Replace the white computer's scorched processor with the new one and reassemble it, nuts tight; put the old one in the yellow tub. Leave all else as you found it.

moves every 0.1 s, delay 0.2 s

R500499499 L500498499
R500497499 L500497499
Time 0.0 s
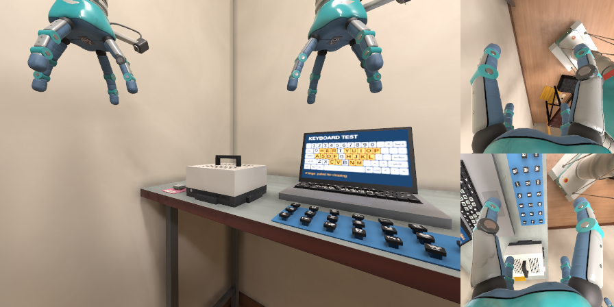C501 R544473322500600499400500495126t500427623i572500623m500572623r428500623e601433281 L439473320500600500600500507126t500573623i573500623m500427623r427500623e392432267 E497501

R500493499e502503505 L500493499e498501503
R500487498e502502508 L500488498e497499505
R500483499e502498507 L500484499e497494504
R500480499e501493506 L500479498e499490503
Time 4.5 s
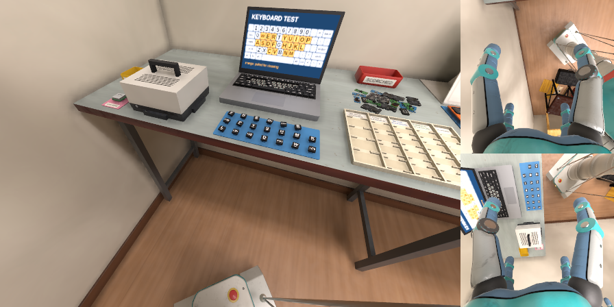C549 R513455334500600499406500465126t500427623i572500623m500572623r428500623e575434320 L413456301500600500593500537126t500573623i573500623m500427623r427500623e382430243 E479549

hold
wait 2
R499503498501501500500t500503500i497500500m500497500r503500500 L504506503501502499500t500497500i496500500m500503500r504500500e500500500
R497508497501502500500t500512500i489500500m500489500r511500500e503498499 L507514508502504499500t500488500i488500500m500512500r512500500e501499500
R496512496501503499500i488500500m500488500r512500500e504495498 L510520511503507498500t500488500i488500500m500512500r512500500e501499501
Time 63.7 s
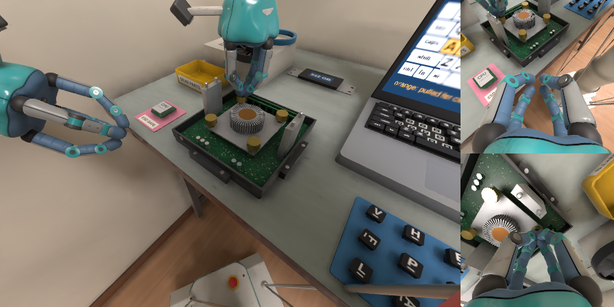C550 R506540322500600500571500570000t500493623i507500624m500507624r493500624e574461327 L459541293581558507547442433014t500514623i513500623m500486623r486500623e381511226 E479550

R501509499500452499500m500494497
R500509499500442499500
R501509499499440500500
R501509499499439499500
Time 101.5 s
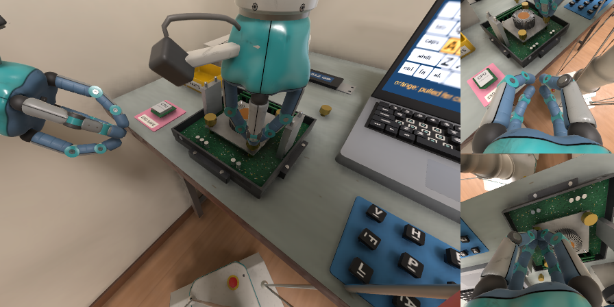C550 R508539292500600500522500597002t500492624i506500624m500508624r494500624e549432319 L459540293581558507547442433014t500514623i513500623m500486623r486500623e381511226 E479550

R500506500500443500500e492500498
R500506500500441500500i492500497m500492497e492502498
R501506500500441500500r508500497e492501498
R501506500500441500500e492501498
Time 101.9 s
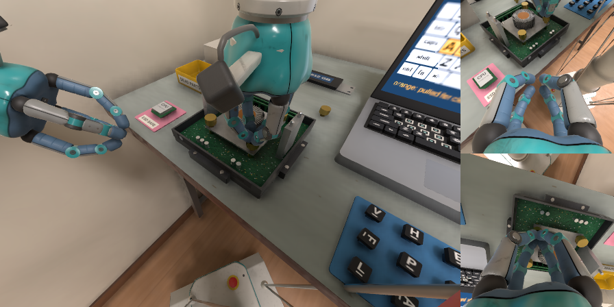C550 R508539293500600500458500591002t500492624i506500623m500508623r494500624e547430318 L459541293581558507547442433014t500514623i513500623m500486623r486500623e381512226 E479550

R501506500500441499500t500506497e492502498
R501507500500441499500i491500496m500491496e492502498
R501507500499441499500r508500496e492502498
R501507500500441499500e492502499
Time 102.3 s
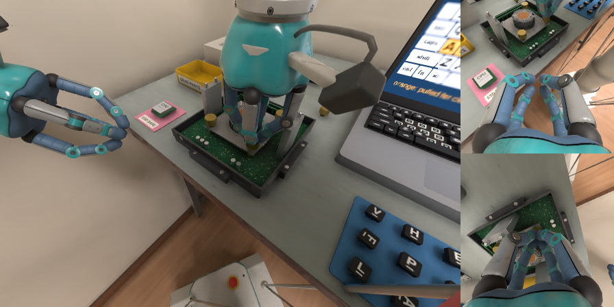C550 R507539293500600500403500526002t500492624i506500624m500508624r494500624e545428316 L459541293581558507547442433014t500514623i513500623m500486623r486500623e381512226 E479550

R501507500500441500500e491502498
R501507500500441500500e491502498
R501507501500440499500e491503498
R501507501500440499500e492503498
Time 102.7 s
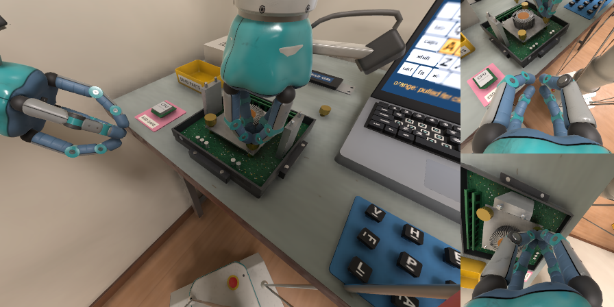C550 R507539292499600500418500443002t500492624i506500624m500508624r494500624e543426314 L459541293581558507547442433014t500514623i513500623m500486623r486500623e381512226 E479550

R501507501500441499500e491503498
R501507501500441500500e492503499
R501507501500441500500i492500496m500492496e492503499
R501507501500441500500e492504498
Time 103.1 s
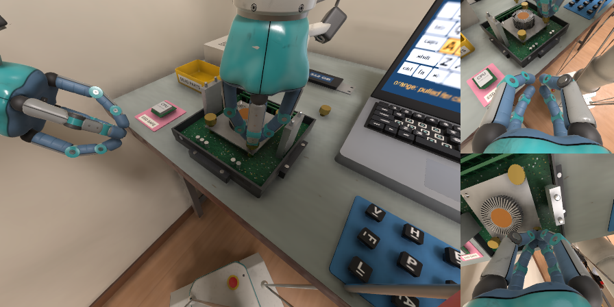C550 R507539292500600500491500400002t500492624i506500624m500508624r494500624e541425313 L459540293581558507547442433014t500514623i513500623m500486623r486500623e381512226 E479550

R501507501500441499500r507500496e492504498
R500507501500441500500e492504499
R500507501500441500500t500505497e492504499
R500507501500441500500e493504499
